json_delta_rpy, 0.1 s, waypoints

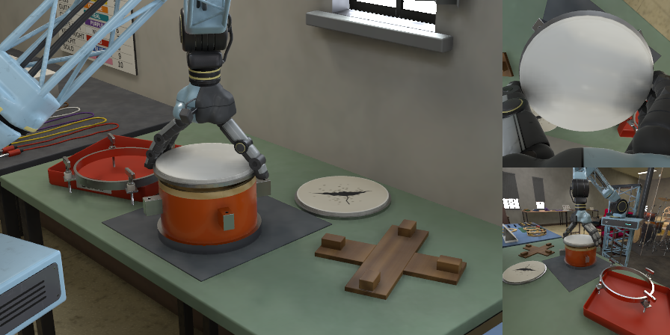R 701 -1 940, 0 2 -100, -14 99 2, 152, tips 0 -114 161, 30 111 165, 0 115 162, -30 111 164. Camera -557 -877 1555, 79 49 -37, 52 -86 -3

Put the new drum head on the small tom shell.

{"arm": {"position": {"x": 0.1, "y": 0.6, "z": -11.6}, "rotation": {"roll": -0.1, "pitch": -0.2, "yaw": -1.0}, "thumb": {"thumb_x": 0.0, "thumb_y": 14.7, "thumb_z": 9.1}, "index": {"index_x": 0.0, "index_y": -9.0, "index_z": 4.7}, "middle": {"middle_x": 0.0, "middle_y": -7.7, "middle_z": 5.4}, "ring": {"ring_x": 0.0, "ring_y": -8.8, "ring_z": 4.7}}}
